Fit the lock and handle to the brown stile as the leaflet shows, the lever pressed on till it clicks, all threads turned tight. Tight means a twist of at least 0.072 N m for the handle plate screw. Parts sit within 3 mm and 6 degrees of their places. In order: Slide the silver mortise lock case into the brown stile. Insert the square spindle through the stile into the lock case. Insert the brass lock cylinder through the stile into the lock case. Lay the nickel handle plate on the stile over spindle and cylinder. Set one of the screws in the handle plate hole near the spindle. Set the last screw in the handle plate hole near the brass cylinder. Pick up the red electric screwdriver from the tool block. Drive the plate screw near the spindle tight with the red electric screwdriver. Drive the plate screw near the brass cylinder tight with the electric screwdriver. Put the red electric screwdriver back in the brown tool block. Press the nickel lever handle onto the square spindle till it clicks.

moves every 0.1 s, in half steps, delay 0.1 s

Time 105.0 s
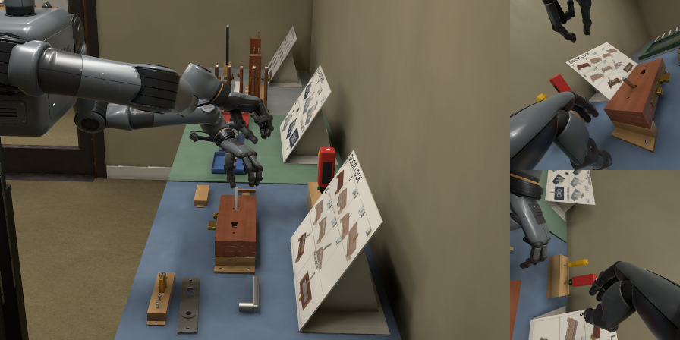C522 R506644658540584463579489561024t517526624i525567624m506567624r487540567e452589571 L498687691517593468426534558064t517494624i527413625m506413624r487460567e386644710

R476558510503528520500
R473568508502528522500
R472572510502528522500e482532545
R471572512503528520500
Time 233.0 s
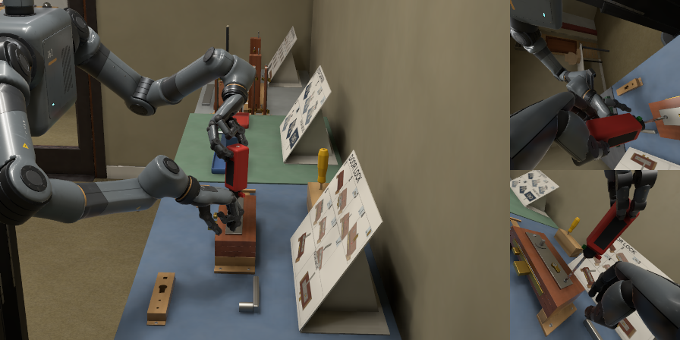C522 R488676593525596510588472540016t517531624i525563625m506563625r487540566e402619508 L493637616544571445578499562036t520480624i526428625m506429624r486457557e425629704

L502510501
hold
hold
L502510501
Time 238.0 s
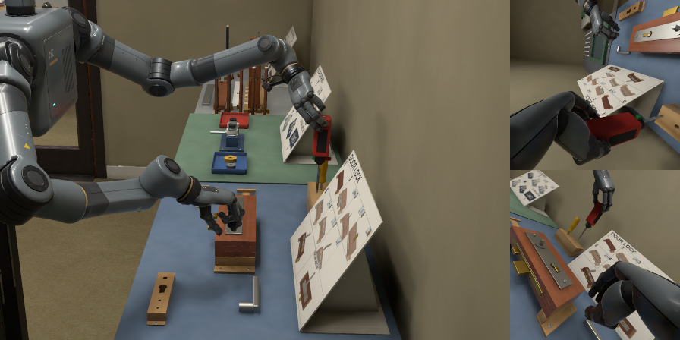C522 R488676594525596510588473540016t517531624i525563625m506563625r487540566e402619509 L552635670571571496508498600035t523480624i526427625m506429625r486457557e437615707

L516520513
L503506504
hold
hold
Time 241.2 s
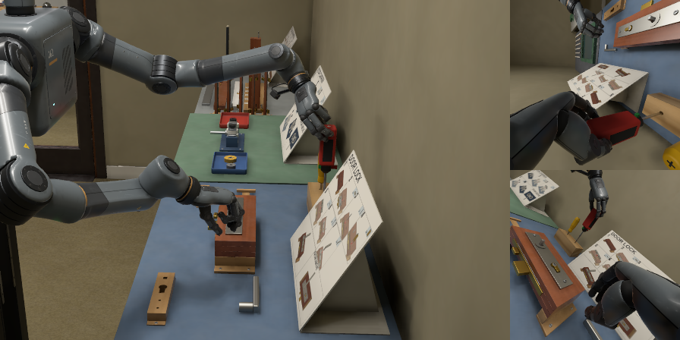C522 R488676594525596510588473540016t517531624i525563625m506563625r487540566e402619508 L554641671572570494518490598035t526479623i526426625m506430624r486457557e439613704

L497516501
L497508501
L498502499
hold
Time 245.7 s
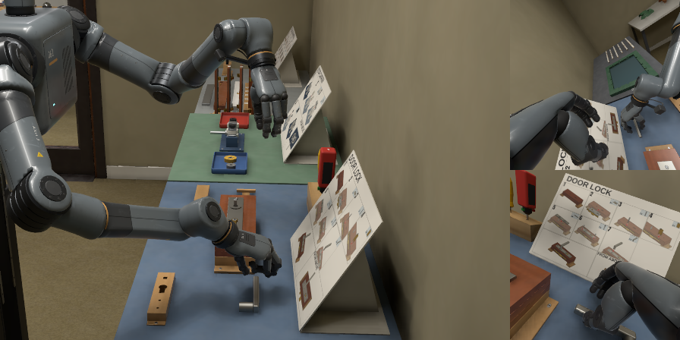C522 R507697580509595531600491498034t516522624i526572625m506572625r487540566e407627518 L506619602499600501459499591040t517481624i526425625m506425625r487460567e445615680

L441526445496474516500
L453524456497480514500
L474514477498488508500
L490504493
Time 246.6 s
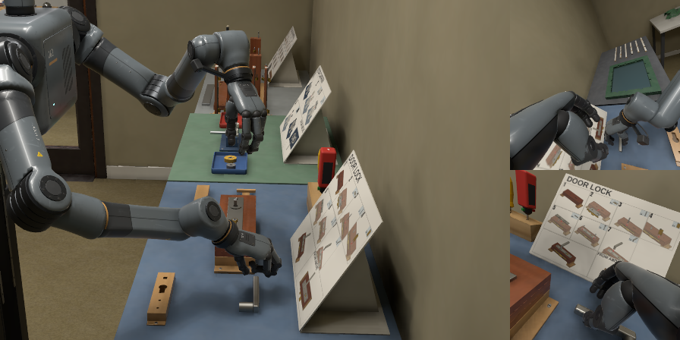C522 R507697580509595531600491498034t516522624i526572625m506572625r487540566e407627518 L495623593489599497445496583040t517481624i526425625m506425625r487460567e441620676

R496534498
R498534499
R498528499498500499500
R500524500
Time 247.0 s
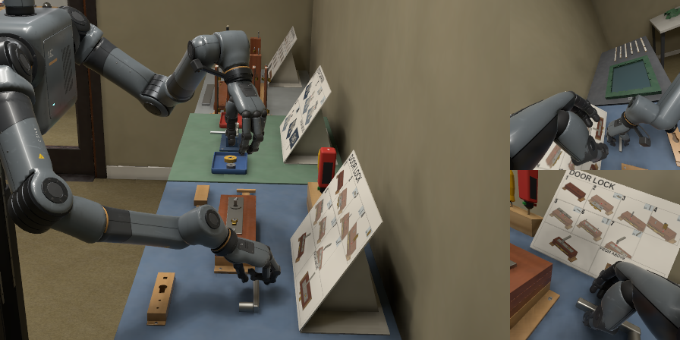C522 R507704580509595530600491499034t516522624i526572625m506572625r487540566e407630521 L495623593489599497445496583040t517481624i526425625m506425625r487460567e441620676

R500520500
R500512500 L500500500
R498508499
hold
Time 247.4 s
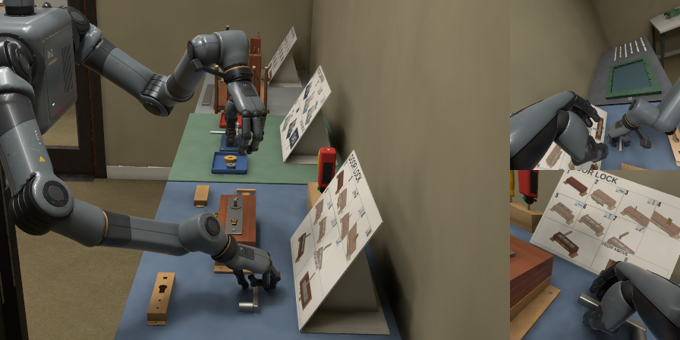C522 R507706580509595530600491499034t517522624i526572625m506572625r487540566e407631522 L495623593489599497445496583040t517481624i526425625m506425625r487460567e441620676

hold
R500506500
R500504500t500503500i500497500m500497500
Rt500506500i500495500m500494500
R500502500
Rt500505500i500495500m500494500
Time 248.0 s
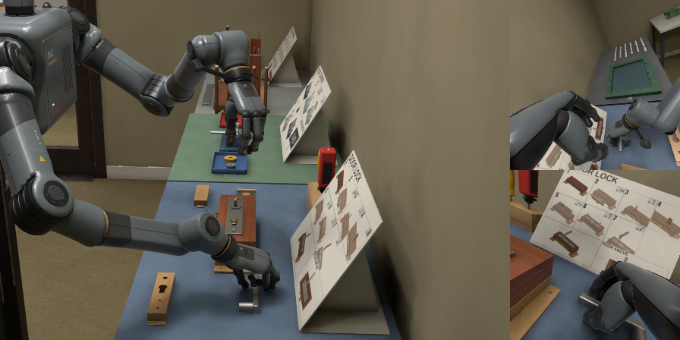C522 R507706580509595529600491499028t517525624i526569625m506568625r487540566e407631522 L495623593489599497445496583040t517481624i526425625m506425625r487460567e441620676

Rt500504500i500495500m500494500
Rt500504500i500495500m500494500
Rt500504500i499495500m500494500
Rt500504500i499495500m500494500
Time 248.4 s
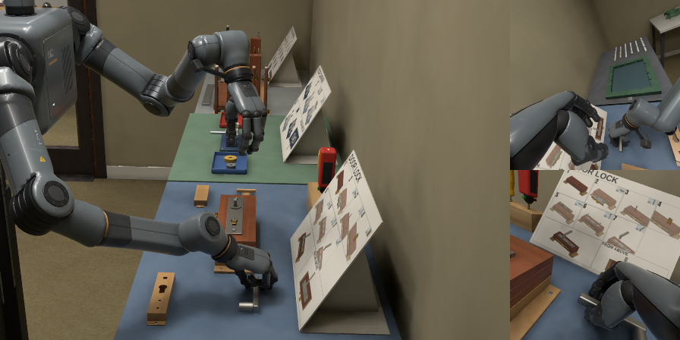C522 R507706580509595529600491499016t517530624i525563625m506562625r487540566e407631522 L495623593489599497445496583040t517481624i526425625m506425625r487460567e441620676

R498502499t500504500i499494500m500494500
Rt499500500i499494500m500499500
Rt500506498i500497499m500496498
Rt502520493i499491496m500490495r500500498
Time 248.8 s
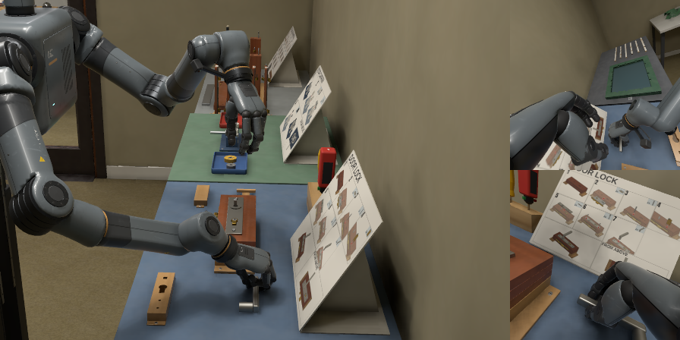C522 R507706580510595530600490499011t517531624i525558625m506558625r487540566e407631522 L495623593489599497445496583040t517481624i526425625m506425625r487460567e441620676

Rt504532486i499486493m500485492r500500497
R499502497t505534484i499484493m500483491
Ri499483493r500500497
Rt505532485r500500497
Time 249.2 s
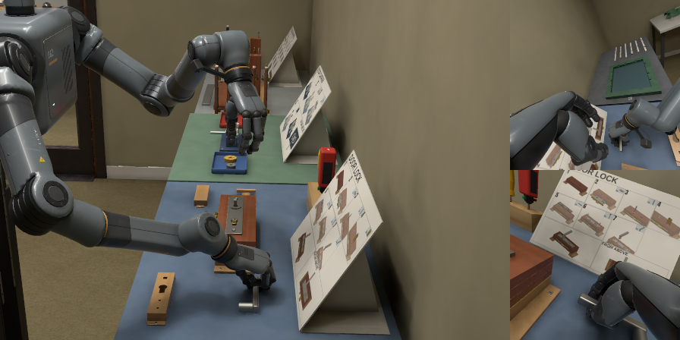C522 R507706579509595529600490499008t517534623i525558624m506558624r487540563e406631522 L495623593489599497445496583040t517481624i526425625m506425625r487460567e441620676

hold
R500502500r500500497
hold
R500498500
R499482502r500501498
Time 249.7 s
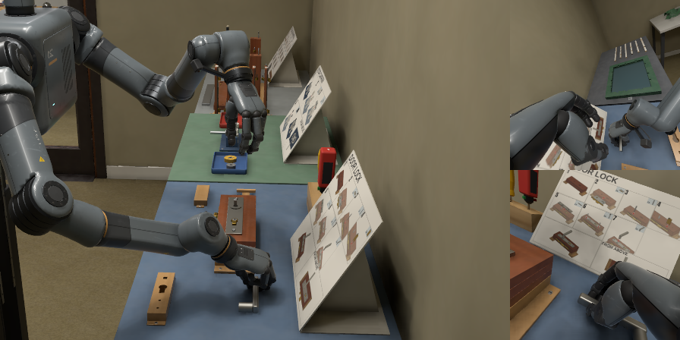C522 R507706579509595529600490499008t517534623i525558625m506558624r487540559e406631522 L495623593489599497445496583040t517481624i526425625m506425625r487460567e441620676

R500464504498500499500t504529487i499484493m500485492
R500454512490502490500t503523491i499488495m500488494r500501498
R498452520482506479500t503524491i499487495m500487494r500501499
R496458525478508474500t504528488i499485494m500485492r500501499e476528519
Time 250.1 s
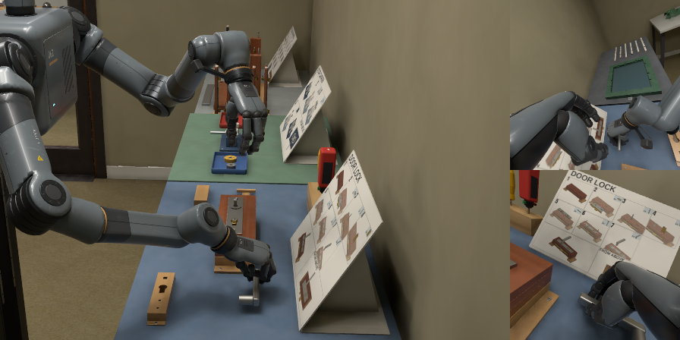C522 R507699581515596524599485498008t517534623i525559624m506558625r487541557e404632521 L495624593489599497445496583040t517481624i526425625m506425625r487460567e441620676

R497460526476508473500t504531486i499483493m500484491r500501499
R500464525476508473500t505532485m500483491
R499466522476508473500
R498466524476508473500
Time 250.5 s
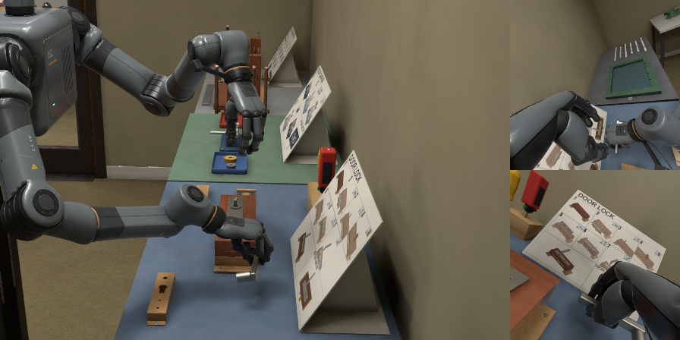C522 R507690585535594505594465497008t517534623i525558624m506558625r486542556e400638527 L495624593489599497445496583040t517481624i526425625m506425625r487460567e441620676

R498468524476508473500
R497468526476508473500e508512527
R498468524476508473500
R499466522476508473500
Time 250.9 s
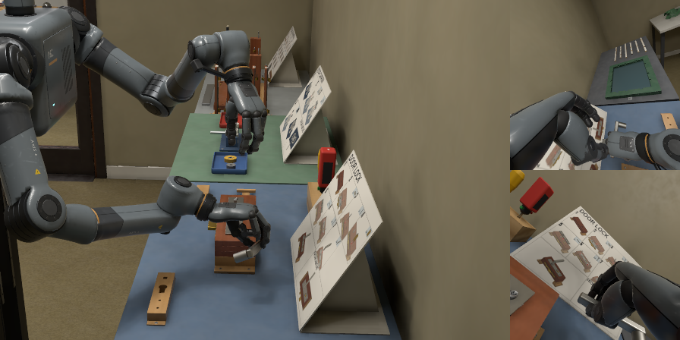C522 R507682590552584485585447499008t517534623i525558624m506557624r486542556e401641533 L495623593489599497445496583040t517481624i526425625m506425625r487460567e441620676

R498468524475508475500
R498470524475508475500
R499470522476508473500
R499470522476508473500
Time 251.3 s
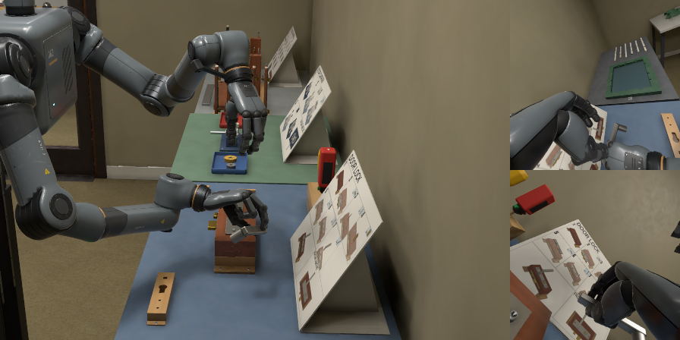C522 R508674595567565464571430507008t517534623i525558624m506557624r486542556e405643540 L495624593489599497445496583040t517481624i526425625m506425625r487460567e441620676

R502468522476508473500
R502470522475508475500
R500470521477510476500
R499470522476510473500
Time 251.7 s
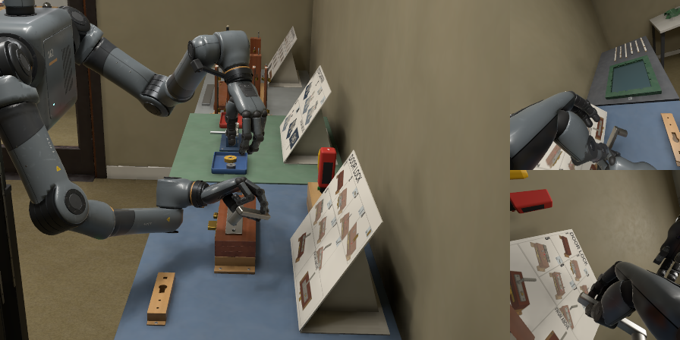C522 R508667598575545451559421516008t518534623i525558624m506557624r486542556e409643547 L495624593489599497445496583040t517481624i526425625m506425625r487460567e441620676

R501470523476508473500
R502468522475508475500
R504462518477508476500
R505450512484504484500e526486507
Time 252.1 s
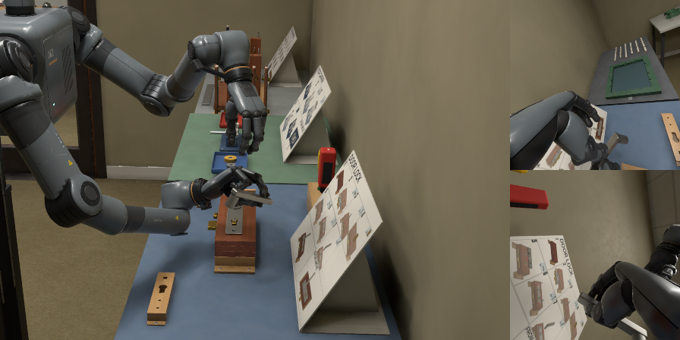C522 R509659603577519440543414528008t518534623i525558624m506557624r486542556e415641554 L495624593489599497445496583040t517481624i526425625m506425625r487460567e441620676

R503446506492502493500e518488492
R502466501t503533485m500485492
hold
R500498500
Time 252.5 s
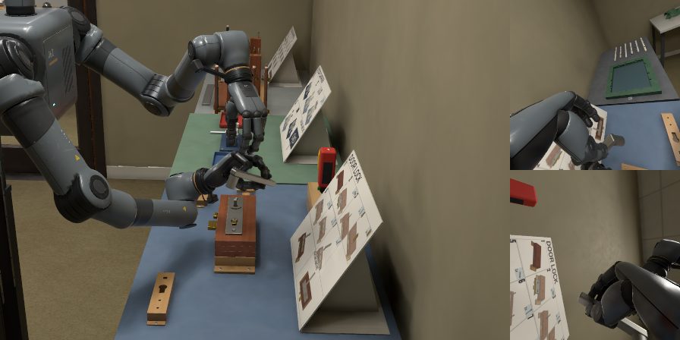C522 R509650604577512438540414532008t518534623i525558624m506557624r486542556e417640553 L495624593489599497445496583040t517481624i526425625m506425625r487460567e441620676

hold
L500502500
L496518495503500495500
L490534493508500489500
L490540493509498487500
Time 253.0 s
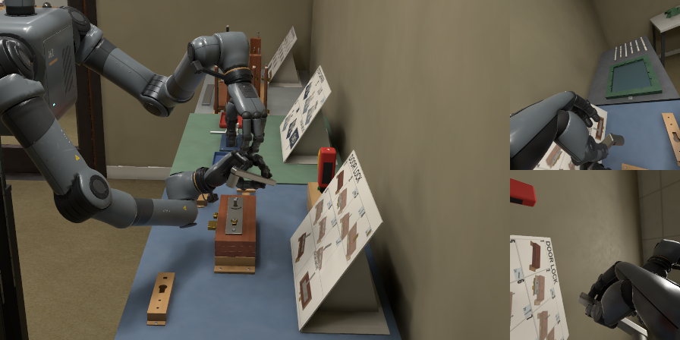C522 R510650604577512438540414532008t518534623i525558624m506557624r486542556e417640553 L495626592492600499445496583040t517481624i526425625m506425625r487460567e440622677

L492538493507498490500
L495536497506500494500
L498530499
L497530501
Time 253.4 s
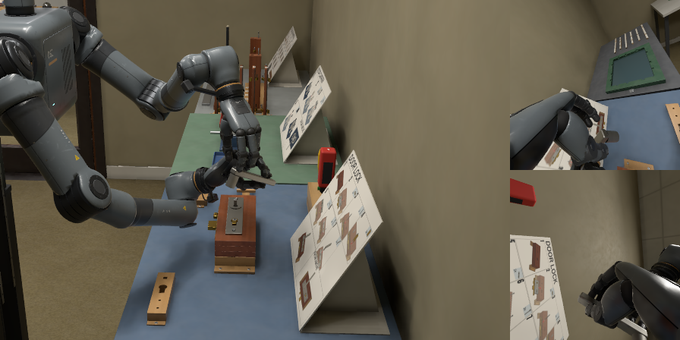C522 R510650604577512438539414532008t518534623i525558624m506557624r486542556e417640553 L494635591498600504444495583040t517481624i526425625m506425625r487460567e438624678

L499528502
L500516500
hold
hold
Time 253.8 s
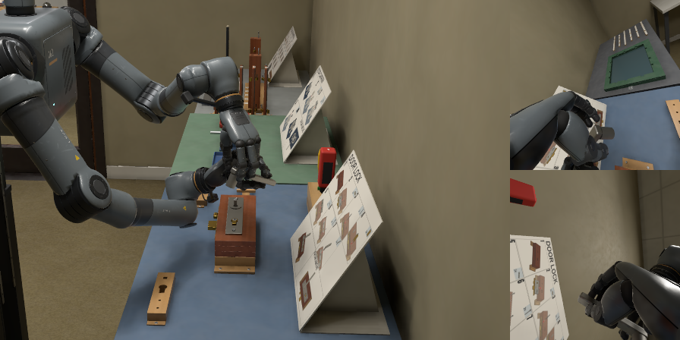C522 R510650604577512438540414532008t518534623i525558624m506557624r486542556e417640553 L494639591498600504444495583040t517481624i526425625m506425625r487460567e437626679

Lt500496500i500504500m500503500
Lt500494500i499506500m500506500
Li499506500
Rt502532485i499482493m500486493 Lt500495500i499506500m500506500
Lt500495500i499506500m500506500
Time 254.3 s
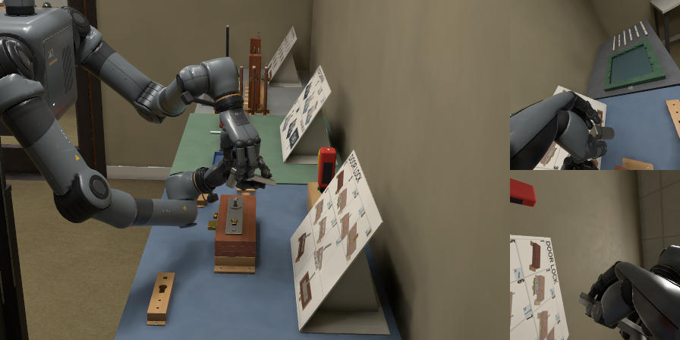C522 R510650604577512438539414532008t517534623i525558625m506557624r486542556e417640553 L494639591498600504444495583027t517475624i525433625m506432625r487460567e437626679

Lt500495500i499507500m500506500
Lt500495500i499507500m500506500
Lt500495500i499507500m500506500
Lt500500499i500502500m500506500
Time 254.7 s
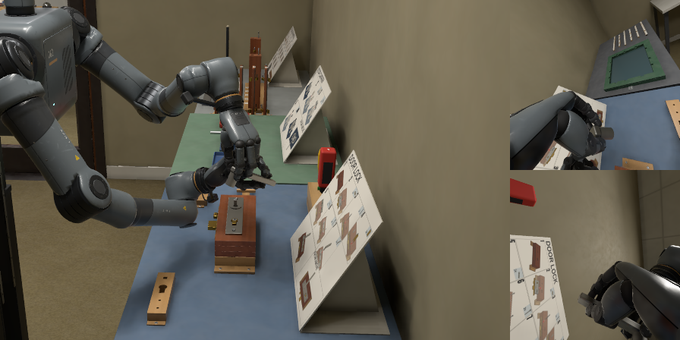C522 R510650604577512438540414532008t517534623i525558625m506557624r486542556e417640553 L494639591498600504444495583018t517472624i525438626m506437625r487460567e437626678

Lt500493498i500505498m500503498
Lt502479493i499511496m500508496r500500497
Lt504466487i499516494m500513493
Lt505464485i499518493m500515493r500500497
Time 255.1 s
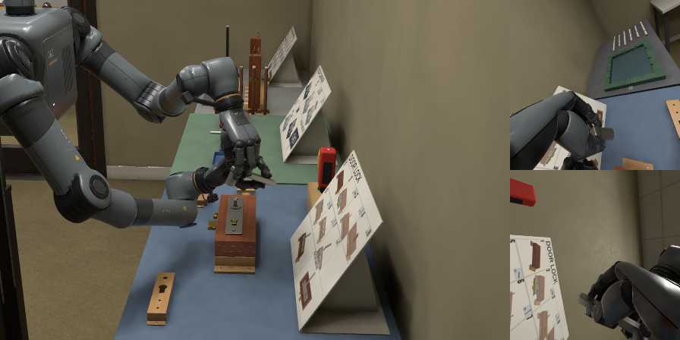C522 R510650604577512438540414532008t517534623i525558625m506557625r486542556e417640553 L494639591498600504444495583014t517470623i525439625m506439624r487460564e437626678

Li498519492m500516492r500500497
Lr500500497
Lr500500497
Lr500500497
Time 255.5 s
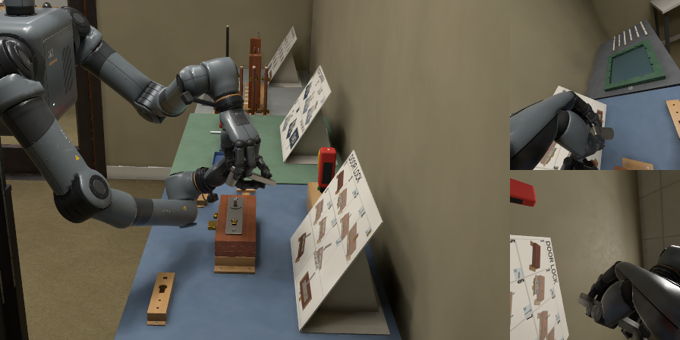C522 R510650604577512438540414532008t517534623i525558625m506557625r486542556e417640553 L494639591498600504444496583014t517469623i525440625m506439624r487460561e437626679

Rt502525490i499486494m500489494
Rt500509497i500495498m500496498 Lr500499497
Rt500499500i500501500m500501500
Rt500499500i500501500m500501500
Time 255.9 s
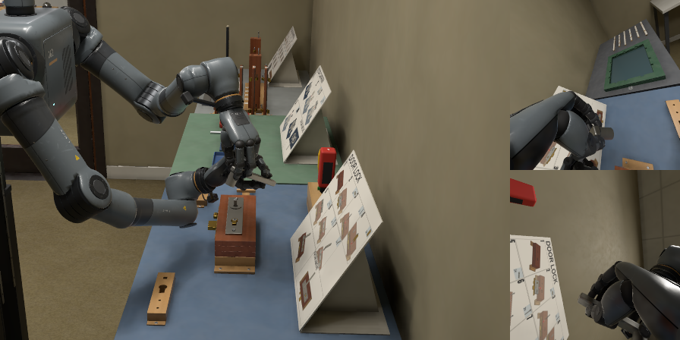C522 R510650604577512438540414532010t517532623i525559625m506558625r486542556e417640553 L494639591498600504444496583014t517469623i525440625m506439624r487459558e437626679

Rt500499500i500502500m500502500 Lr500499499
Rt500499500i500502500m500502500
Rt500495500i501506500m500507500r500499502
Rt500489500i501511500m500512500r500499505
Rt500489500m500511500r500500506
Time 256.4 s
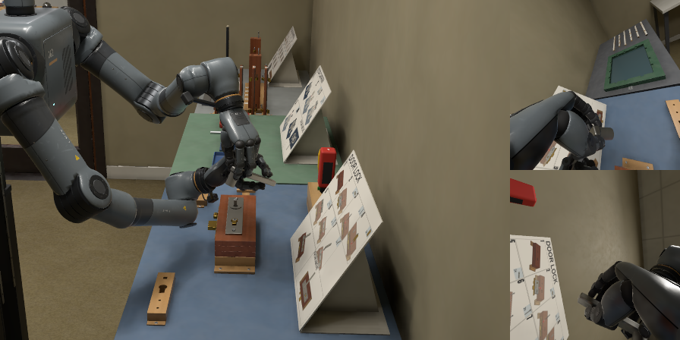C522 R510650604577512438540414532022t517527623i525566625m506565625r487542558e417640553 L494639591498600504444495583014t517469623i525440625m506439624r487458557e437626679

Rt500494500r500499505
Rt500499500r500499505
Rr500499504
R496500503
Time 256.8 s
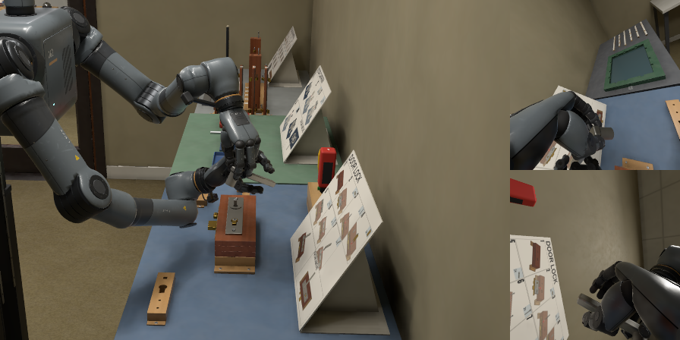C522 R510650604577512438540414532035t517521623i526572625m506572625r487540565e417640553 L494639591498600504444495583014t517469623i525440625m506439624r487458557e437626679

R485498510r500500502
R475496521
R469494524
R470494522
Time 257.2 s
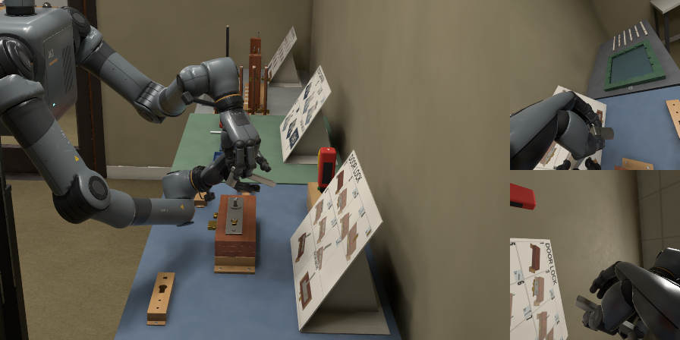C522 R506650607577512438540414532034t517521623i526572625m506572625r487540567e416641554 L494639591498600504444495583014t517469623i525440625m506439624r487458557e437626679

R483498514
R495500504
hold
hold
